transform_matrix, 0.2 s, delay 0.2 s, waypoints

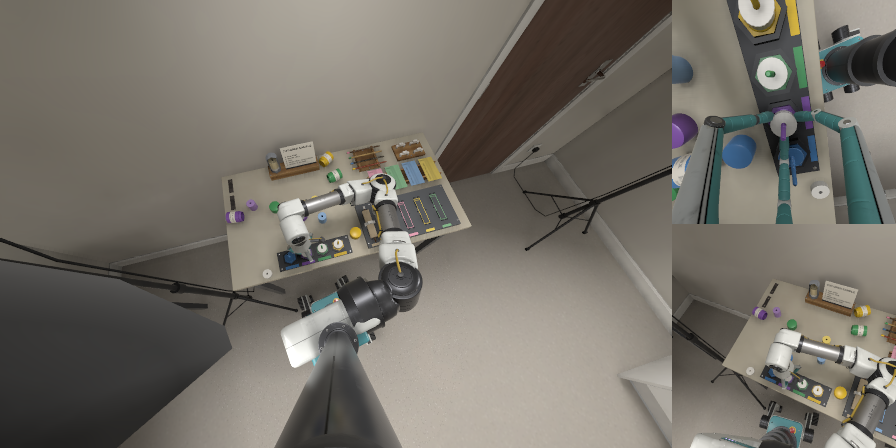R 325 -8 35, 0 0 -100, -62 78 0, 34, tips 0 -23 199, 20 12 199, -20 12 199. Camera 48 -29 1016, 33 -15 -93, -42 -91 0
matrix: -0.784 -0.620 0.000 0.325 -0.620 0.784 0.002 -0.008 -0.001 0.001 -1.000 0.035; gripper: 0.034; thumb: 0.000 -0.023 0.199; index: 0.020 0.012 0.199; middle: -0.020 0.012 0.199

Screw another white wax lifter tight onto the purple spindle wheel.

matrix: -0.783 -0.622 0.000 0.325 -0.622 0.783 0.001 -0.008 -0.001 0.001 -1.000 0.036; gripper: 0.033; index: 0.020 0.012 0.200; middle: -0.021 0.012 0.200
